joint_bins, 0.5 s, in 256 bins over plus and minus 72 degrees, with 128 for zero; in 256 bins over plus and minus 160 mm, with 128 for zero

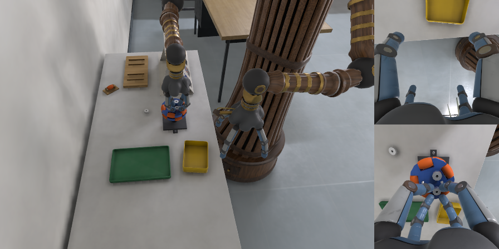R joints 36 45 -88 89 44 -91 -44, 643 -90 133, 0 0 -100, -9 100 0, 26, tips 0 -23 178, 22 0 179, 0 23 179, -22 -1 179. L joints 57 45 -86 99 46 -99 127, 642 265 197, 0 0 -100, 0 -100 0, 195, tips 0 110 179, 110 0 179, 0 -110 179, -110 0 179. Torso joints 582. Base. Camera 1257 544 991, -49 -45 -75, -69 72 2

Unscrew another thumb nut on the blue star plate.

124 111 151 128 109 116 219 33 128 128 128 128 128 128 128 128 128 128 128 128 128 128 128 128 128 128 128 255 128 128 128 128 128 128 128 128 128 128 128 128 128 128 128 128
